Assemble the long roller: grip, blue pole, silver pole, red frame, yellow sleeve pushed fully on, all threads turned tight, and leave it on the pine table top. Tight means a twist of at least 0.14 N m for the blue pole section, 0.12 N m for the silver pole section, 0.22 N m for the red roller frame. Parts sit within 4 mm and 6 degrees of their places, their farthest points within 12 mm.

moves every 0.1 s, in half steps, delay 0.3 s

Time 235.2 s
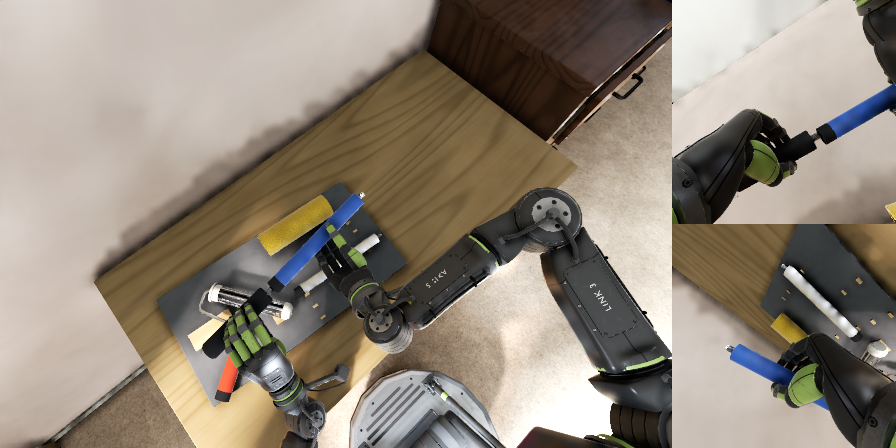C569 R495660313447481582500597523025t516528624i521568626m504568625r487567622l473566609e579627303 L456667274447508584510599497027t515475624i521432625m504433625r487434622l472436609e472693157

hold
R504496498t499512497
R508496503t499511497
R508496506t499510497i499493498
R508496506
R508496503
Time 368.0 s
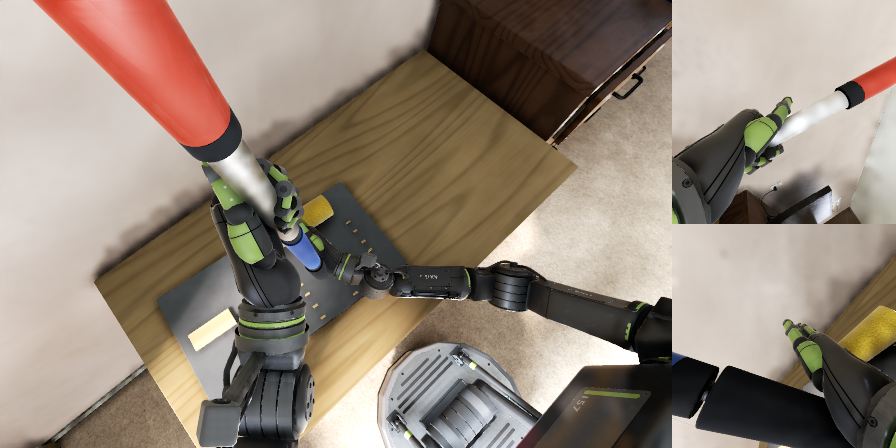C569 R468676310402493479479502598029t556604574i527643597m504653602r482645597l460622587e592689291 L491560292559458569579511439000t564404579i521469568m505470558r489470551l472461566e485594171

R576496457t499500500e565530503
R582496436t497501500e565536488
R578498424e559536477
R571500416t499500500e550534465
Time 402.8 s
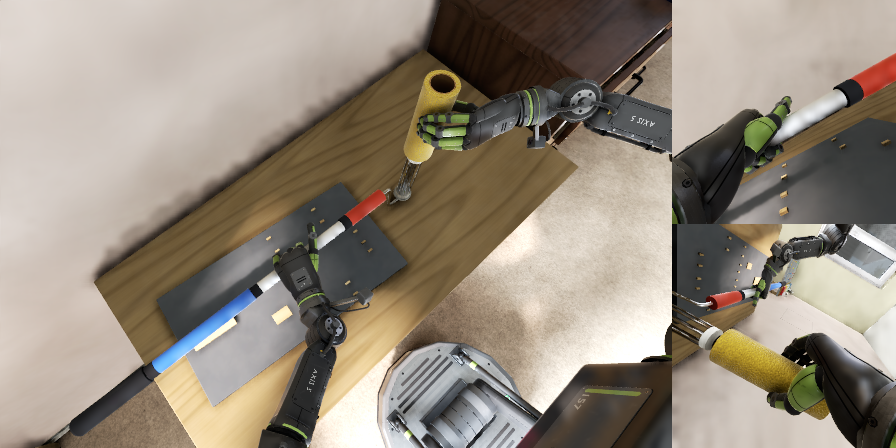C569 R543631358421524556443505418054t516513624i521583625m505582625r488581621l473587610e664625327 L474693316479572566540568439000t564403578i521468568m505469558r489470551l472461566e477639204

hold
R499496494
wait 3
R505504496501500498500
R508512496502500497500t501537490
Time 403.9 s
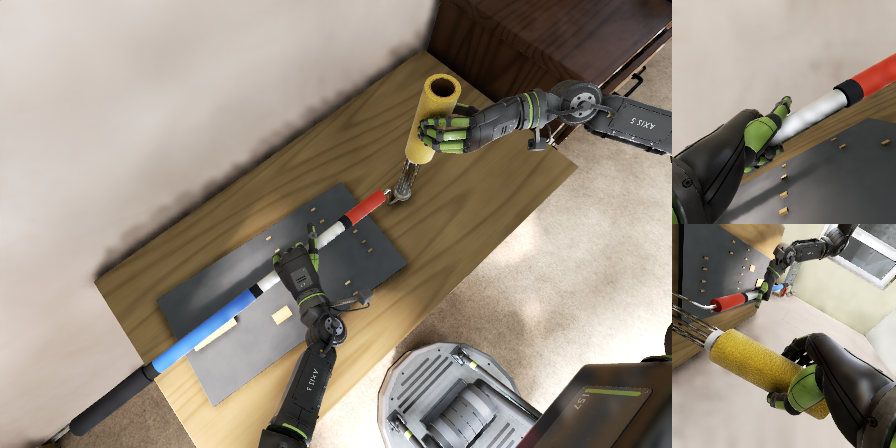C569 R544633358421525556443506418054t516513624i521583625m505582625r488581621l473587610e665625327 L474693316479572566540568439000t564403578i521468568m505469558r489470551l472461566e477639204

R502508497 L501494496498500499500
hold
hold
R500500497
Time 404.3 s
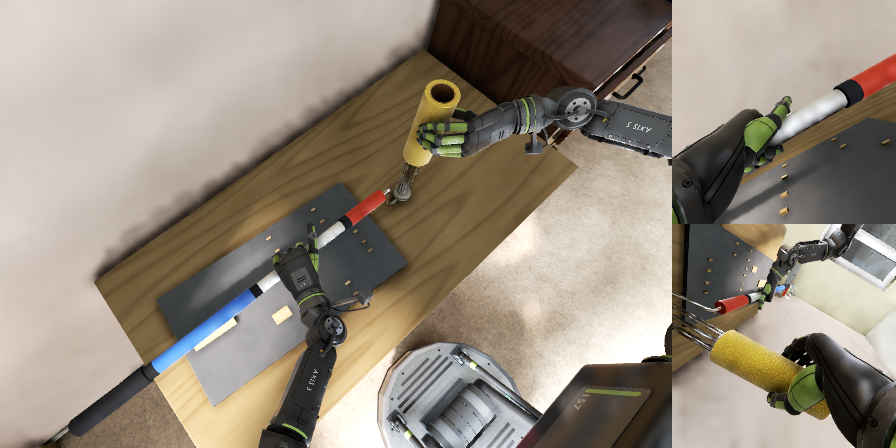C569 R544636357421524556443506418054t516513624i521583625m504582625r488581621l473587610e666627327 L474693316479572566540568438000t564403578i521468568m505469558r489470551l472461566e477639204

hold
hold
R502516497
R502536497
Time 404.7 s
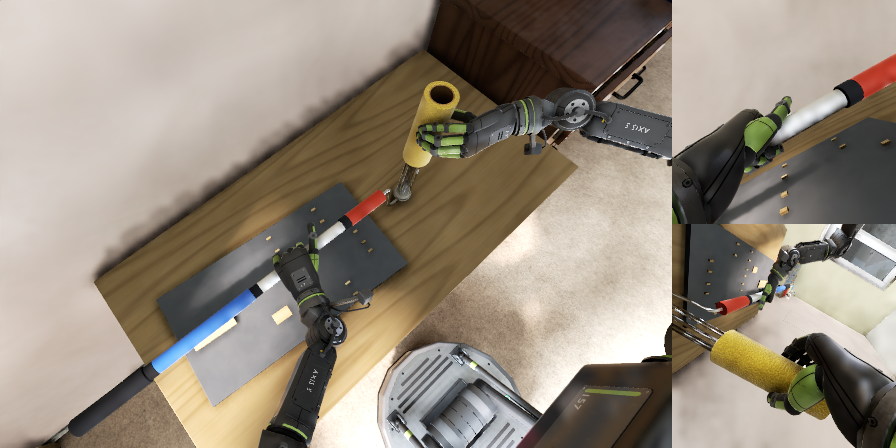C569 R544637358421525556443506418054t516513624i521583625m505582625r488581621l473587610e666627327 L474693316479572566540568438000t564403578i521468568m505469558r489470551l472461566e477639204

R500552497
R498560499
R501564498
R501564498
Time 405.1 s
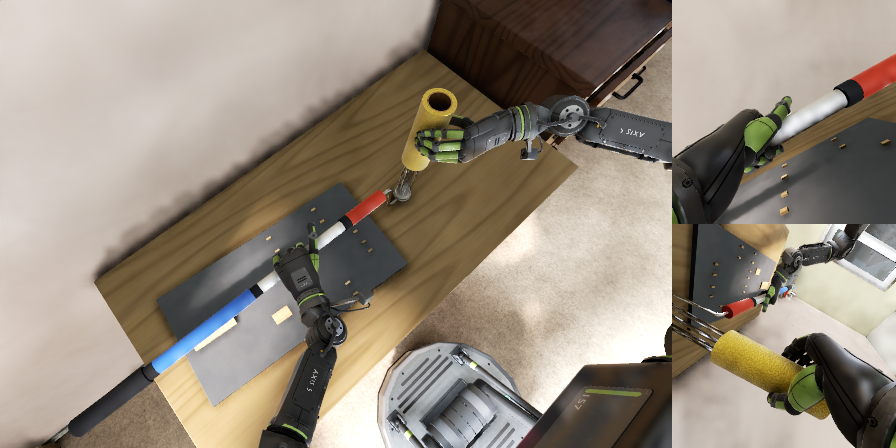C569 R544642357421524556443506418054t515513624i521583625m504582625r488581621l473587610e666629327 L474693316479572566540568438000t564403578i521468568m505469558r489470551l472461566e477639204

R501564498
R501564498 L501496498
R501564498
R501564498
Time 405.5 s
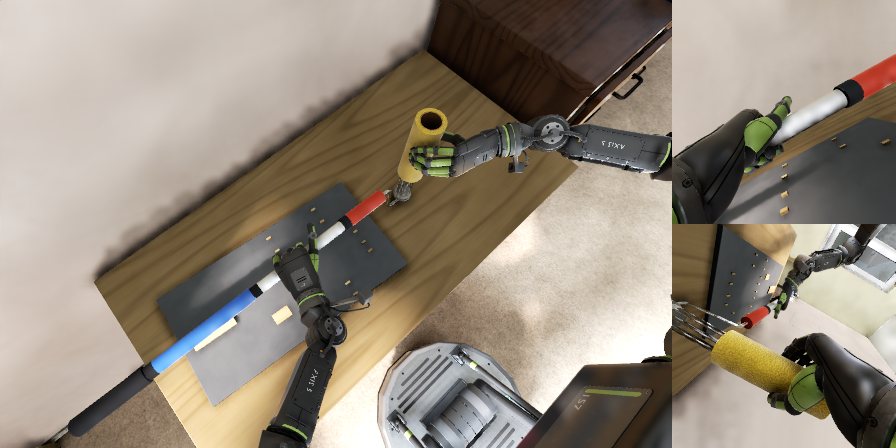C569 R544655357421524556443506418054t515513624i521583625m504582625r487581621l473587610e666635327 L474693315479572566540568438000t564403578i521468568m505469558r489470551l472461566e477639204

R501564498
R501560498
R501546498
R503530500
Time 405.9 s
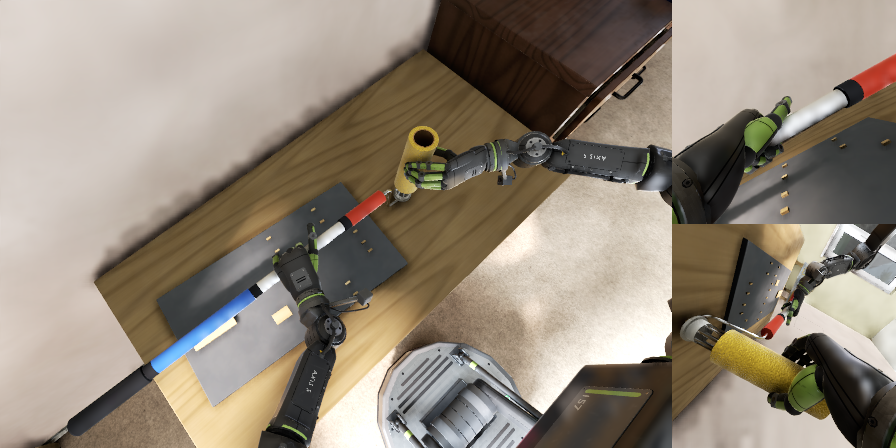C569 R544669357421525556443506418054t515513624i521583625m504582625r487581621l473587610e665642327 L474693315479572566540568438000t564403578i521468568m505469558r489470551l472461566e477639204

R501516498
hold
R501500498
hold
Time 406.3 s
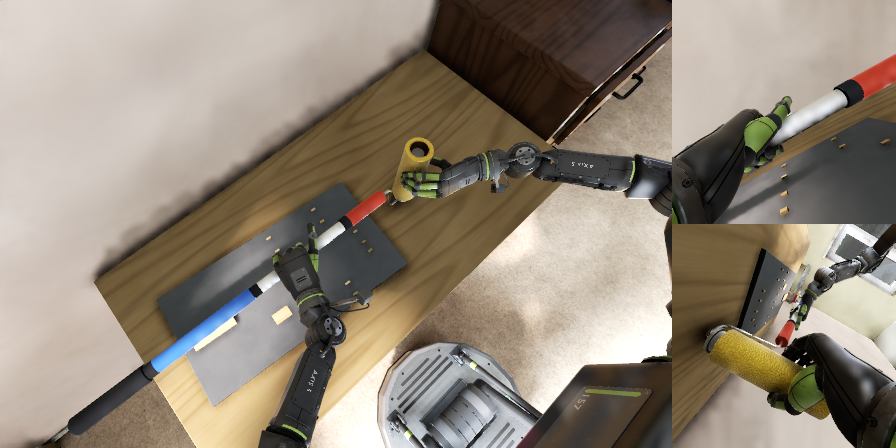C569 R544678358421525556443506418054t515513624i521583625m504582625r487581621l473587610e664648327 L474693316479572566540568438000t564403578i521468568m505469558r489470551l472461566e477639204

hold
R501504498t501541487i500477496m500487497r500495500
R501510498t502543486m500486497r500494500
R501512498
R501510498i500476496
R501510498
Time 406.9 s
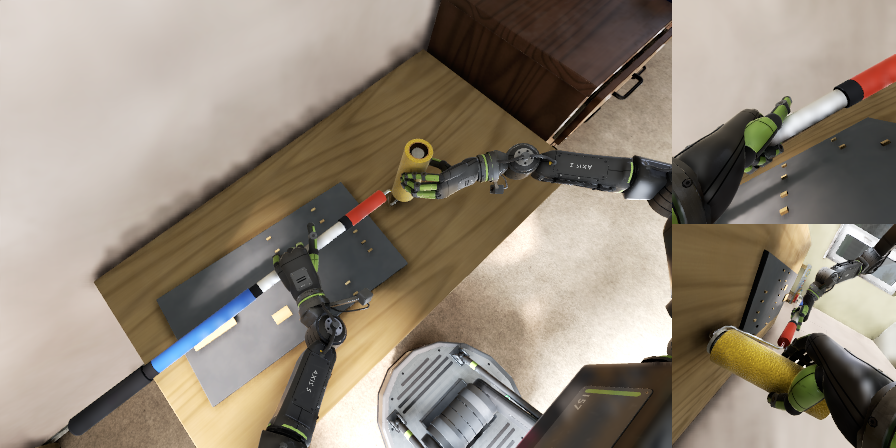C569 R544679358421525556443506418054t515513624i521583625m504582625r487581621l473587610e664649326 L474693316479572566540568438000t564403578i521468568m505469558r489470551l472461566e477639204

R501510498
R502510497
R501510498
hold
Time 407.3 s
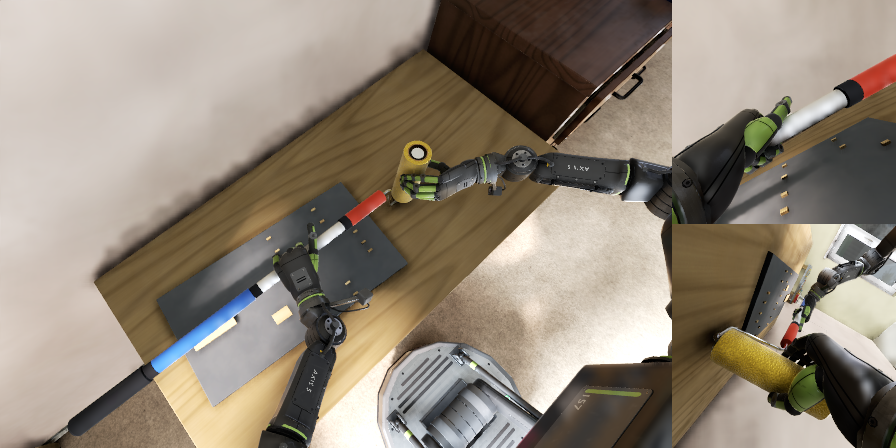C569 R544680358421524556443506418054t515514624i521583625m504582625r487581622l473587610e664651326 L474693316479572566540568438000t564403578i521468568m505469558r489470551l472461566e477639204

hold
hold
R504500498501500498500
R504490498t503541488i500477497
R503484500t502540489i500478497m501487498
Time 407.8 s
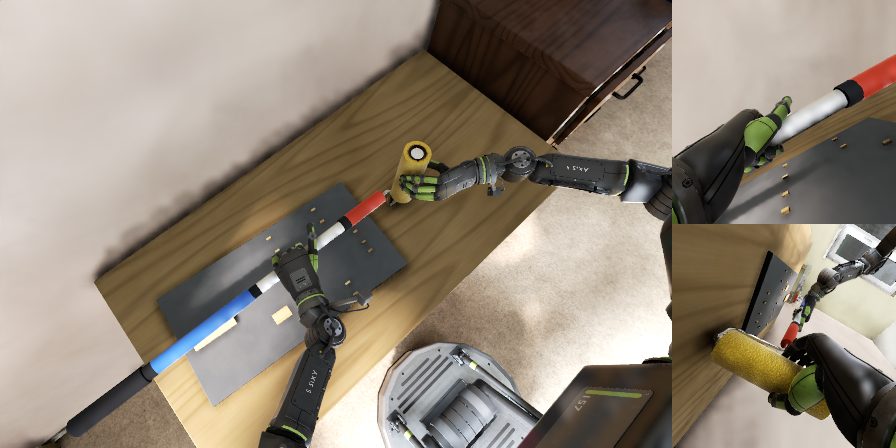C569 R543681358421524556443506418054t514514624i521583625m503582625r487581622l473587610e664651326 L474693315479572566540568438000t564403578i521468568m505469558r489470551l472461566e477639204

R501480498t501539489i500479497
R501484496
R501488496t501538489r501495499
hold
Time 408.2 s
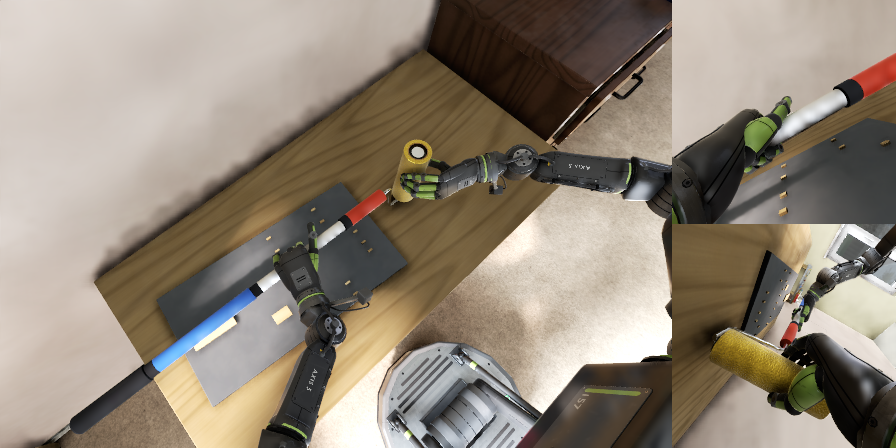C569 R544679358421525556443506418054t515513624i521583625m504582625r487581622l473587610e664650326 L474693316480572566540568438000t564403578i521468568m505469558r489470551l472461566e477639204

hold
Rt501537490i499480497m500488497
R501496498
Rt501528494i499485498m500491498r500496500
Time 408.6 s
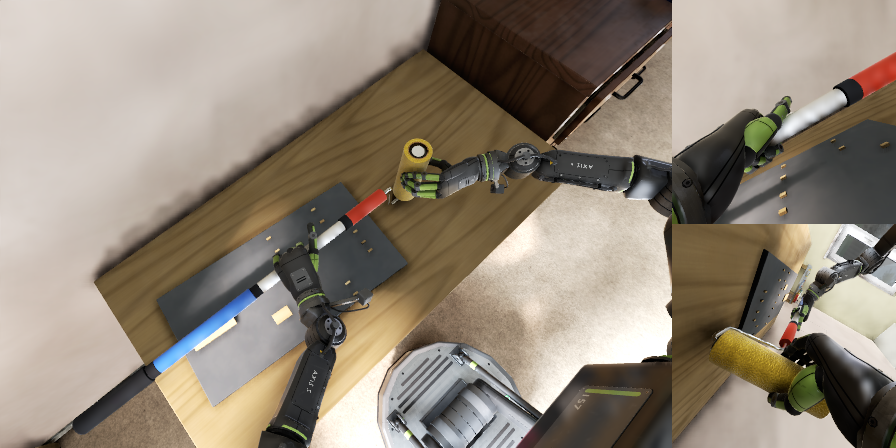C569 R544678358421525556443507418054t515513624i522583625m504582626r488582622l473587610e664649327 L474693316480572566541568439000t564403578i521468568m505469558r489470551l472461566e477639204

Rt500510499i500495500m500497500r500499500l500501500
Rt500499500i500501500m500501500r500501500
Rt500497500i500503500m500503500r500503500l500503499
Rt500496500i500505500m500505500r500505500l500505498
Rt500482499i500516500m500516500r500515500l500510496
Rt500484499i500513500r500513500l500511495
Rt500490499i500506499m500506499r500508500
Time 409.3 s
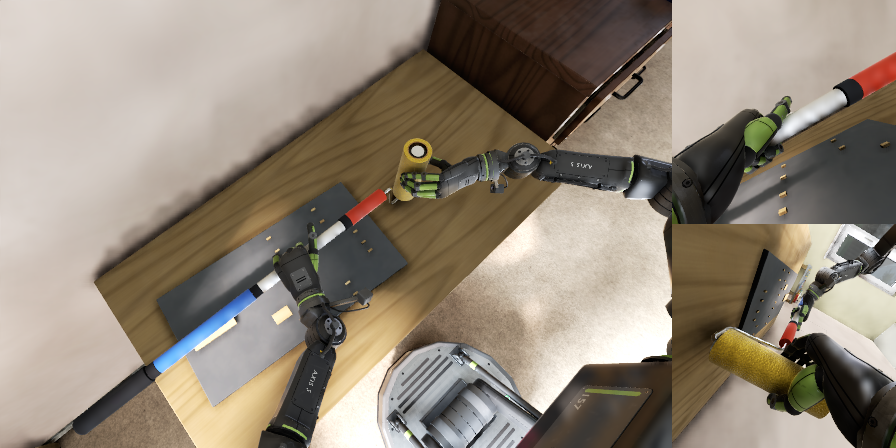C569 R544678358421525556443507418059t515511624i521585625m504585626r488584622l473588609e664649327 L474693316480572566541568439000t564403578i521468568m505469558r489470551l472461566e477639204

Rt500499500i500498499l500501499
Ri500498500l500498501
Rl500497502
Rl500497502
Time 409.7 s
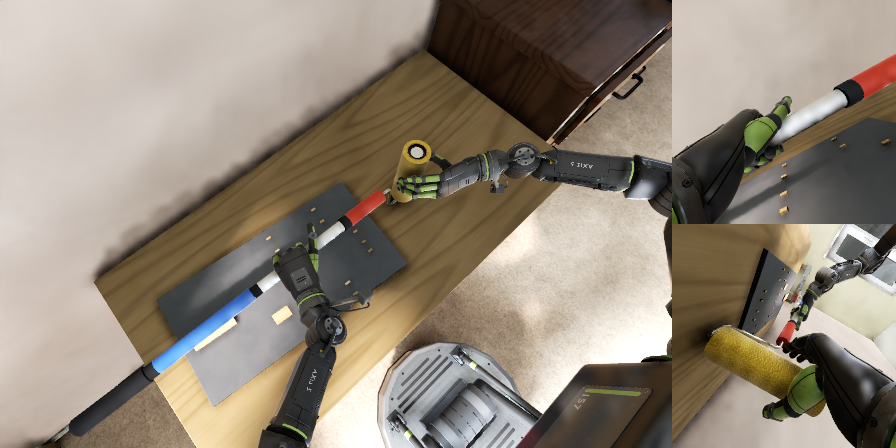C569 R544678358421524556443507418088t515495624i521599625m504599626r488598622l473600605e664649327 L474693316479572566540568438000t564403578i521468568m505469558r489470551l472461566e477639204

Rl500499500
hold
R502498497
R512494491l499503499
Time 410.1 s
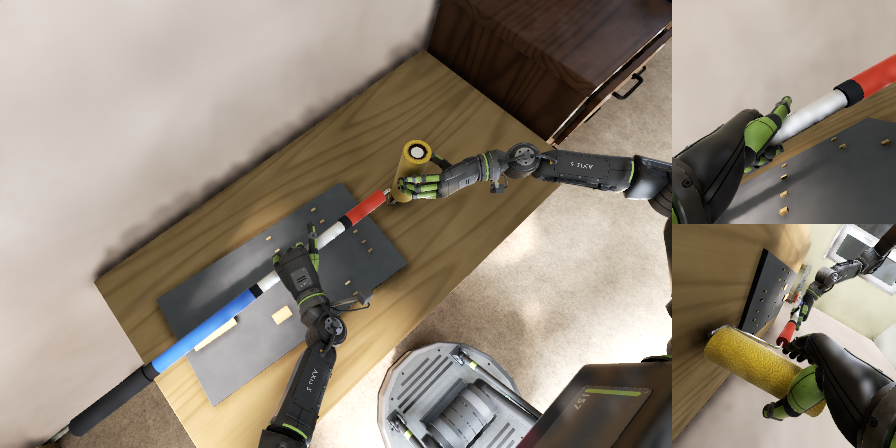C569 R544678358421525556443507418085t515496624i521597625m504597625r488598622l473597606e664649326 L474693316479572566540568438000t564403578i521468568m505469558r489470551l472461566e477639204

R523490482
R533486475
R540486470t500508500i500494500m500494500r500495500l500494502
R541486468t500514500i500488500m500488500r500489500l500489503
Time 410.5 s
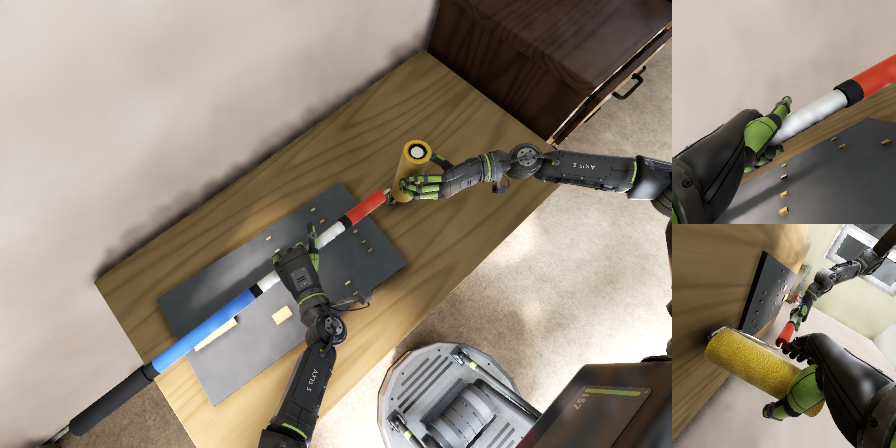C569 R545677357421525556443507418085t515497624i521597625m504597625r488598622l473596607e665648326 L474693316479572566540568438000t564403578i521468568m505469558r489470551l472461566e477639204

R538484471t500513500i500488500m500488500r500489500 L502492497
R529482484496504505500t500512500i500489500m500488500r500489500l500492501 L504478498e500484503
R520478497493508510500t500504500i500498500m500499500 L510464500498500496500e500472503
R520474503488512513500t501515499i499493500m500497500r500493500l500495500 L534468505495498489500e502466514
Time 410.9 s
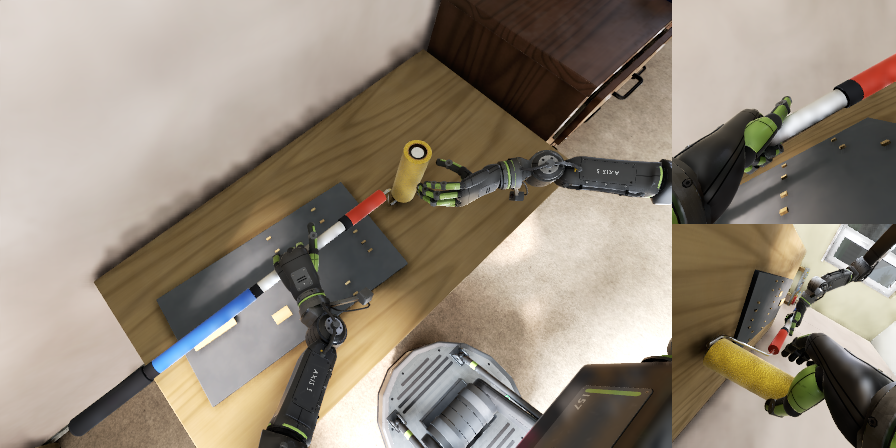C569 R554675351421525556443507418067t515506624i521588625m504588625r488590622l473589609e674646323 L474693316479572566540568438000t564403578i521468568m505469558r489470551l472461566e477639204

R527468507485516517500t500502500i500498500m500499500 L559478511490498483500e509468532
R528464508486520519500t501514498i500490499m500493499 L574484514489498482500e513470539
R530462507485520521500t499495501i500499500m500497500 L578488515487496481500e517476545
R528464506486518519500i500501500 L574490514487496481500e520478547
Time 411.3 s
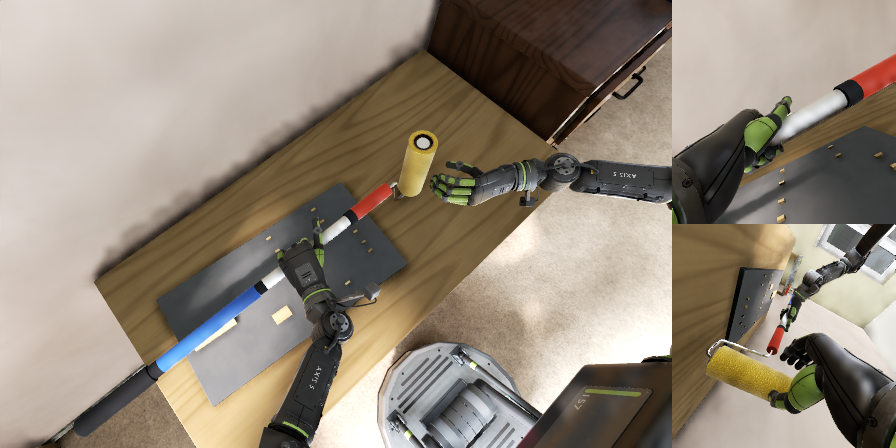C569 R559670350424523561437496422047t516519624i521580626m504582625r488580622l473581609e680645319 L479688317482575564544564437000t564403578i521468568m505469558r489470551l472461566e477634205

R525466506487518518500t499492501 L569488514489498482500e521474543
R522466507487518518500 L566490511489498482500e522478541
R525464506486518519500 L571492512488498479500e525480543
R530458507485520521500 L578488515488498479500e531482550
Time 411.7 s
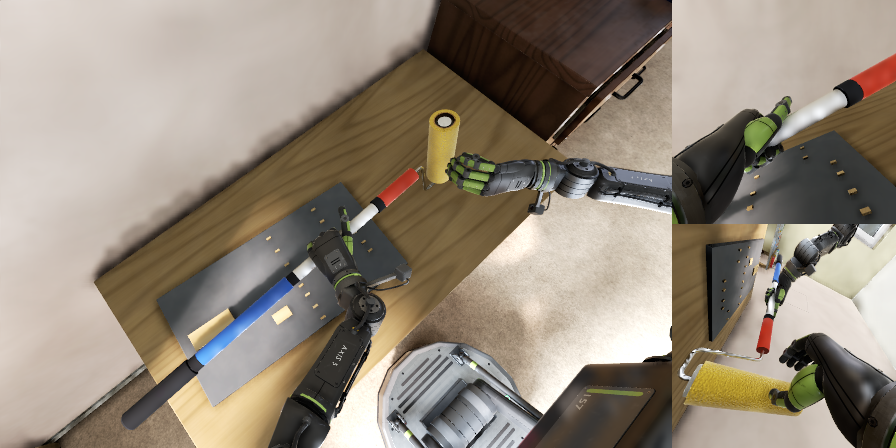C569 R565663353429520568429480432044t515518625i521577625m504578625r488579622l473581609e687648313 L495687320491581558553553434000t564403578i521468568m505469558r489470551l472461566e480629214

R533458509482522521500 L586488518487496478500e535484553
R535456510482522521500 L587488519485496477500e538484553
R535456506481518523500e502554467 L590490519486498475500e539488551
R537458500476510522500e507536470 L590490519486498475500e542492551
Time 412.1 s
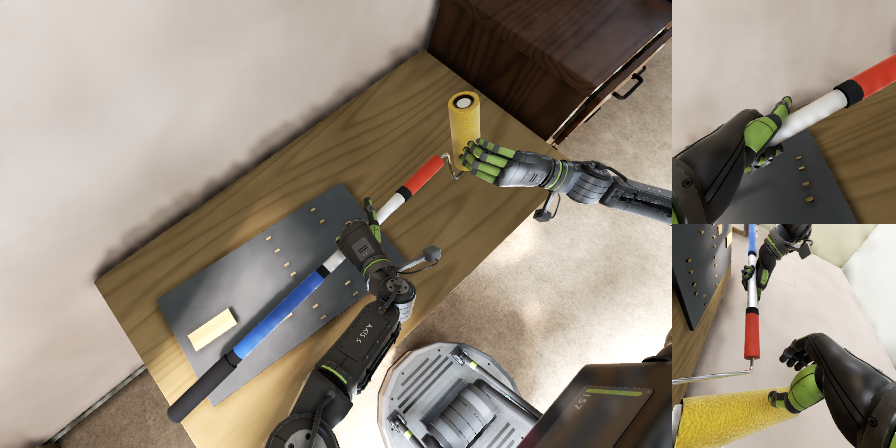C569 R572655355438519576425460448048t515515625i521578625m504578625r488579622l473581609e690656307 L514686324505587550563536431000t564403578i521468568m505469558r489470551l472461566e485625223

R535468493474500518500e521494478 L590490519486496475500e546496549
R531478488474488515500 L590488519486496475500e546496546
R529482484472482514500 L589490518487496478500e547502544
R527482483472480514500 L583492516488498479500e546508541
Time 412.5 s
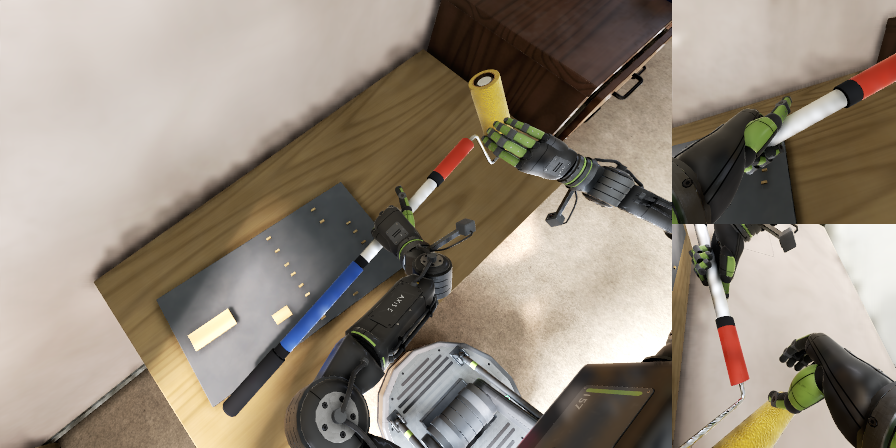C569 R579647357443522579427442463048t515515625i521578625m504578625r488579622l473581609e692666300 L532685329519589542569519430000t564403578i521468568m505469558r489470551l472461566e494623234

R526484482473480513500 L571496512489498482500e540516534
R525486483473480513500e521456485 L555502510492498484500e530532527
R527498490470486510500e516482482 L535512506495498489500e517542517
R532518501465494507500e514500478 L514514501e507536510
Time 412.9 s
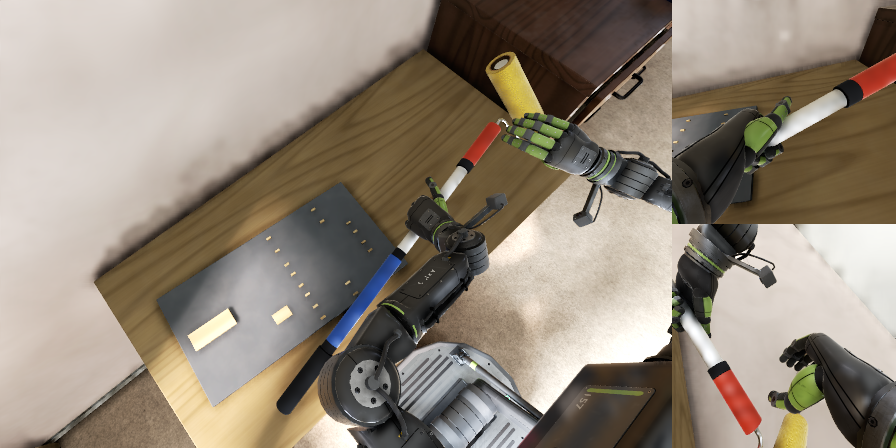C569 R586643353429531564440426470048t515515625i521578625m504578625r488579622l473581609e700653297 L555685334535588533572497431000t564403578i521468568m505469558r489470551l472461566e504624244

R536534512465502504500e513506475 L502510497e502528504
R536542519464508501500e508512479 L498502496e499520502
R522548524468508499500e502514491 L497498498
R499550529477506498500e488520513
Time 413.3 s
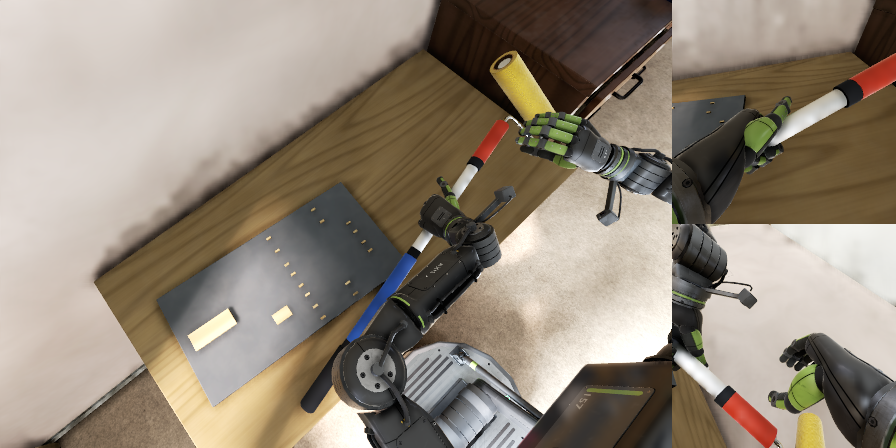C569 R592646352422539549448416485048t515515625i521578625m504578625r488579622l473581609e704647293 L562688335541586530573490432000t564403578i521468568m505469558r489470551l472461566e508632248

R480540527487504498500e480518527 L500496497
R476526519e480514527
R481512509498502499500e486506519
R489504502e493504510
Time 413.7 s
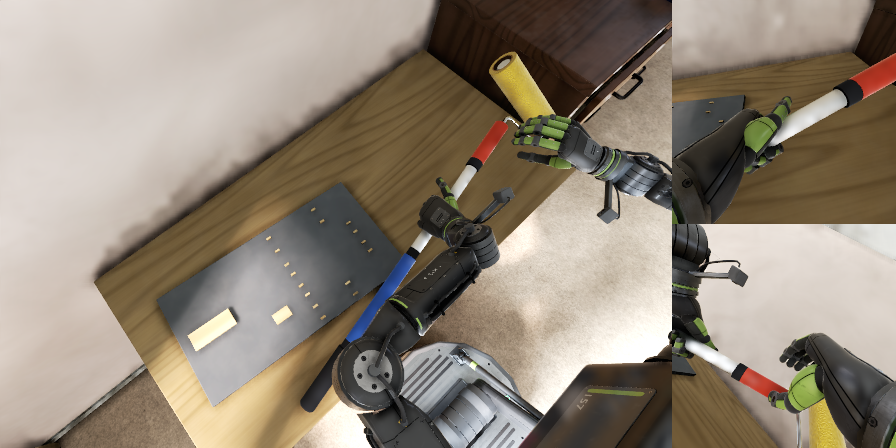C569 R595657358425550544447415505048t515515625i521578625m504578625r488579622l473581609e704651291 L562689335541586531573490432000t564403578i521468568m505469558r489470551l472461566e508635248

Re496502505
R500496497502500501500
hold
hold
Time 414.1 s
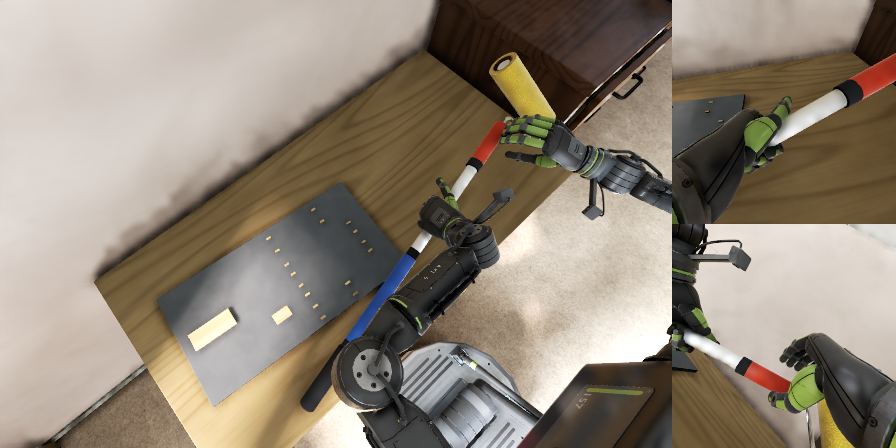C569 R592660361426551543447416507048t515515625i521578625m504578625r488579622l473581609e701653296 L562689335541586530573490432000t564403578i521468568m505469558r489470551l472461566e508635248

hold
R487506501e502500501 Le502508501
R475514504e483510520 L500494497502500501500
R468516509e479522522 Le502518501
R470516508500502500500t500506500i500495500m500495500r500495500l500494500e479524519 L500496497
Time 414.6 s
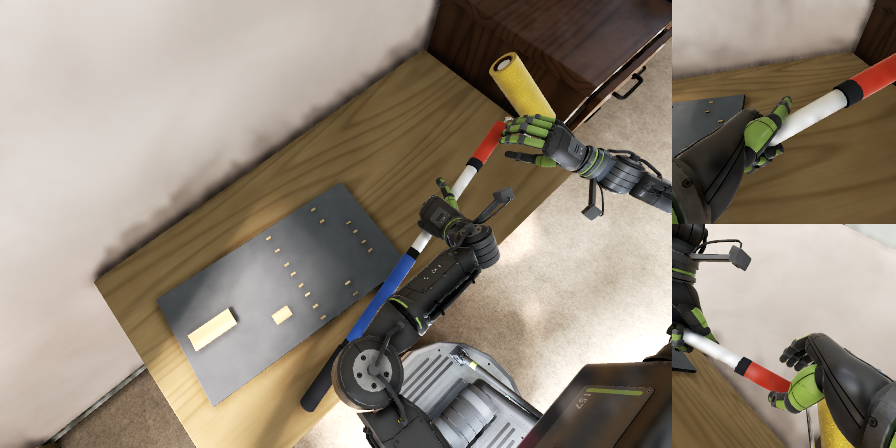C569 R592660361425550544447415507048t515515625i521578625m504578625r488579622l473581609e701653296 L562689335541586531573490432000t564403578i521468568m505469558r489470551l472461566e508635248

R475510504e481518516 Le503516500
R482510501t500506500i500495500m500495500r500494500l500495500e485516511 L501494496
R490504500t500505500i500495500m500495500r500494500l500495500e491510506
Rt500505500i500495500m500495500r500494500l500495500 L500494497
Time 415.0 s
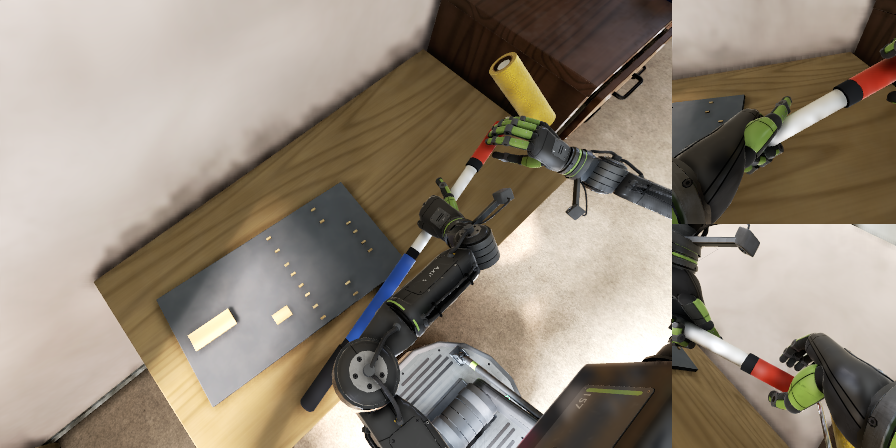C569 R585664363426550544447415507046t515516625i521577625m504577625r488577622l473579609e697657300 L562689335540586531573490432000t564403578i521468568m505469558r489470551l472461566e507638247

Rt500505500i500495500m500495500r500494500l500495500
Rt500505500i500495500m500495500r500494500l500495500
Rt500501500i500499500m500495500r500494500l500495500
Rt500503499i500499500m499500500r500498499l500495500
